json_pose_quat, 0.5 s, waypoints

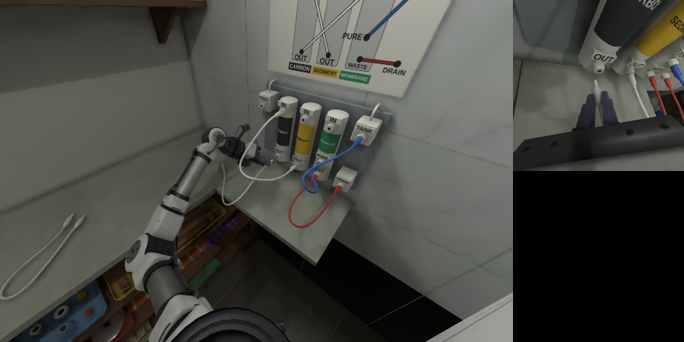R 769 -238 108, -5 -79 -61, -70 -41 58, 13. Base. Head -19 41. Camera 250 -27 554, 72 -24 -66, -32 -95 0
{"arm": {"position": [0.769, -0.238, 0.108], "rotation": [0.415, 0.828, -0.348, 0.147], "gripper": 0.013}, "base": [0.000, 0.000, 0.000], "head": [-0.324, 0.716]}

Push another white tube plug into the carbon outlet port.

{"arm": {"position": [0.767, -0.240, 0.108], "rotation": [0.415, 0.827, -0.351, 0.145], "gripper": 0.000}, "head": [-0.326, 0.717]}
